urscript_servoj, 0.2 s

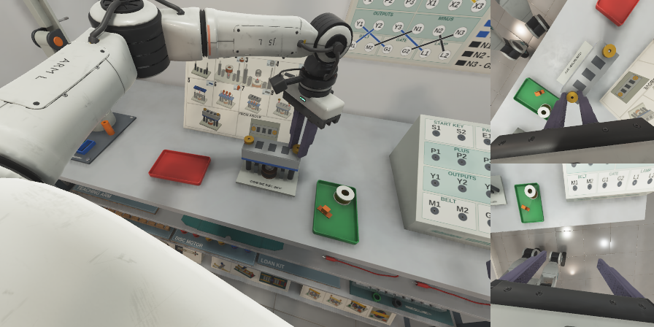R joints 121 64 -100 123 -69 98 -121, 350 -267 254, 0 0 -100, 0 -100 0, 128. L joints 97 21 -99 74 -82 86 -159, 544 110 142, 0 0 -100, 52 85 0, 27. Torso joints 346. Base. Head 29 49. Camera 138 38 532, 57 32 -76, 49 -87 0
servoj([2.1086, 1.1230, -1.7440, 2.1529, -1.2054, 1.7054, -2.1074]) # right
rq_move(0) # right
servoj([1.6860, 0.3667, -1.7248, 1.2933, -1.4390, 1.4937, -2.7736]) # left
rq_move(202) # left
set_torso([0.346])
set_base([0.000, 0.000, 0.0000])
set_head([0.5133, 0.8596])

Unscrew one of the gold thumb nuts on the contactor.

servoj([1.6909, 0.3648, -1.7331, 1.2911, -1.4318, 1.4902, -2.3615]) # left
rq_move(255) # left
set_base([0.000, 0.000, 0.0003])
set_head([0.5118, 0.8595])
